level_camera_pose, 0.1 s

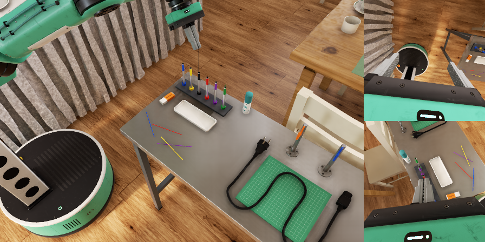R 15 592 752, 34 78 -53, -83 0 -55, 1. L -301 430 1061, 0 100 0, 75 0 -66, 110. Camera 821, -4 80 60, 100 5 0
R504648438534578447417500445001 L425607515500600500575500434110

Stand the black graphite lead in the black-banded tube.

R504653438535578448417500445000
